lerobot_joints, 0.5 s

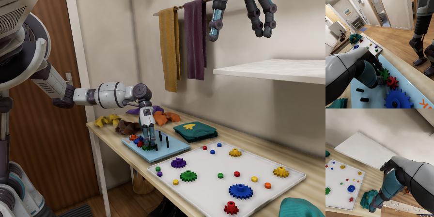R joints 127 78 -92 124 80 -80 48, 566 -352 525, 0 0 -100, 100 0 0, 119, tips 21 -14 152, 30 130 154, 6 130 155. L joints 30 52 -34 110 86 -73 -62, 484 215 53, -1 -2 -100, 8 100 -2, 13, tips 21 -42 152, 34 -77 154, 8 -75 154. Torso joints 547. Camera 165 -845 518, 35 90 -26, 92 -38 -8
{"right_j1.pos": 127.3, "right_j2.pos": 77.5, "right_j3.pos": -92.3, "right_j4.pos": 124.3, "right_j5.pos": 80.3, "right_j6.pos": -80.4, "right_j7.pos": 47.7, "right_grip.pos": 100, "right_thumb_x.pos": 21.3, "right_thumb_y.pos": -13.6, "right_thumb_z.pos": 151.9, "right_index_x.pos": 29.9, "right_index_y.pos": 129.6, "right_index_z.pos": 153.6, "right_middle_x.pos": 5.7, "right_middle_y.pos": 130.3, "right_middle_z.pos": 154.5, "left_j1.pos": 29.6, "left_j2.pos": 51.9, "left_j3.pos": -34.2, "left_j4.pos": 110.4, "left_j5.pos": 85.6, "left_j6.pos": -73.5, "left_j7.pos": -61.8, "left_grip.pos": 11, "left_thumb_x.pos": 20.8, "left_thumb_y.pos": -42.4, "left_thumb_z.pos": 152.3, "left_index_x.pos": 33.9, "left_index_y.pos": -76.8, "left_index_z.pos": 154.1, "left_middle_x.pos": 8.2, "left_middle_y.pos": -75.0, "left_middle_z.pos": 153.8, "t1.pos": 547.3}

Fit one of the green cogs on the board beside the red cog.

{"right_j1.pos": 127.3, "right_j2.pos": 77.5, "right_j3.pos": -92.3, "right_j4.pos": 124.3, "right_j5.pos": 80.3, "right_j6.pos": -80.4, "right_j7.pos": 47.7, "right_grip.pos": 100, "right_thumb_x.pos": 21.2, "right_thumb_y.pos": -13.5, "right_thumb_z.pos": 151.9, "right_index_x.pos": 30.0, "right_index_y.pos": 129.5, "right_index_z.pos": 153.6, "right_middle_x.pos": 5.7, "right_middle_y.pos": 130.2, "right_middle_z.pos": 154.5, "left_j1.pos": 30.1, "left_j2.pos": 52.3, "left_j3.pos": -33.9, "left_j4.pos": 111.3, "left_j5.pos": 86.0, "left_j6.pos": -74.0, "left_j7.pos": -60.9, "left_grip.pos": 21, "left_thumb_x.pos": 20.6, "left_thumb_y.pos": -35.0, "left_thumb_z.pos": 152.5, "left_index_x.pos": 33.6, "left_index_y.pos": -83.9, "left_index_z.pos": 154.2, "left_middle_x.pos": 8.2, "left_middle_y.pos": -82.2, "left_middle_z.pos": 153.9, "t1.pos": 547.4}
